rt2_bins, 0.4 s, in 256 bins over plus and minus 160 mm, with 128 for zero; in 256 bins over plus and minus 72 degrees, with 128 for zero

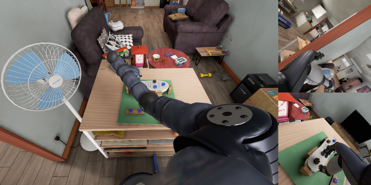R 609 -373 929, 0 0 -100, -35 -94 0, 32, tips 15 23 124, 24 70 126, 6 70 125, -10 40 67, -21 39 60. L 458 419 1293, 52 -84 13, -85 -52 3, 96, tips 15 12 123, 21 -106 124, 4 -106 125, -13 -107 122, -28 -104 102. Base. Head -37 49. Camera 112 -47 1467, 53 -40 -75, -60 -80 0

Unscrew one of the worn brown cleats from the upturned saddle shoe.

0 132 125 111 128 128 112 170 128 128 128 128 128 128 128 128 128 128 128 128 128 128 128 128 128 128 128 128 128 0 128 128 128 128 128 128 128 128 128 128 128 128 128 128 128 128 128 128 128 128
